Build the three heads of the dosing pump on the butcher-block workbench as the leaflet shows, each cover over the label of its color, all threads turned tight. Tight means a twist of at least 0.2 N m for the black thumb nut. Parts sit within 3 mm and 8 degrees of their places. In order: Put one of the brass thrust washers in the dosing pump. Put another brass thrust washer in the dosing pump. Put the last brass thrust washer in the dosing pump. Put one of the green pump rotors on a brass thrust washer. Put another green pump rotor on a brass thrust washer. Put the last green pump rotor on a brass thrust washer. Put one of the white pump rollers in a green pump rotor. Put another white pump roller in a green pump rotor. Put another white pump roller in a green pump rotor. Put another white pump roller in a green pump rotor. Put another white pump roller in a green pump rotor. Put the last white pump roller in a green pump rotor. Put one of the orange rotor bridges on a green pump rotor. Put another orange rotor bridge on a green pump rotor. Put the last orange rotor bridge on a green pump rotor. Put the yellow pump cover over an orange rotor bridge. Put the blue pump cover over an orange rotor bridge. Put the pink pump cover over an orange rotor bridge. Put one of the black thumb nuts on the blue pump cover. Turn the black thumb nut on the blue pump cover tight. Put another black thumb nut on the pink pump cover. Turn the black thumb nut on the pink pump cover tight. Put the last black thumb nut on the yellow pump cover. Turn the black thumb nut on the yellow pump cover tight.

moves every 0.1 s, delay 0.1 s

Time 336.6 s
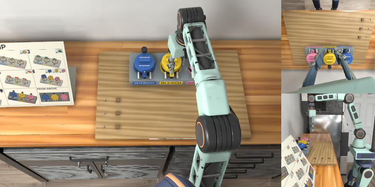C565 R538750392498600499404498473044e548677304

hold
hold
hold
hold
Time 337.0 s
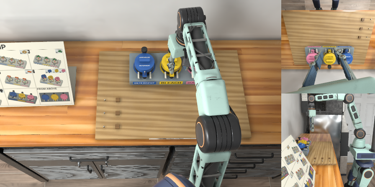C565 R538750392498600499404498473044e548677304

done
